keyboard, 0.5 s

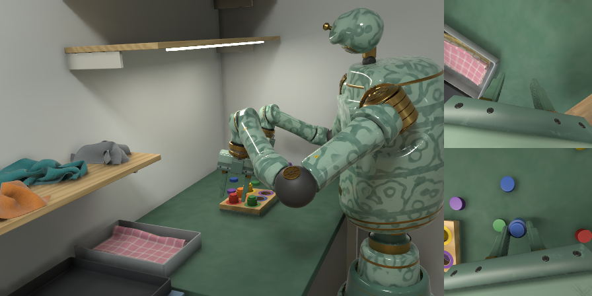R 122 502 1752, -27 96 5, 18 0 98, 33. L 8 428 1180, -21 98 2, 97 21 -12, 51. Base. Camera 579, -1 24 97, 100 5 0

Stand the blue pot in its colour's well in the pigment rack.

R> d11 r3 s93 q7 x6
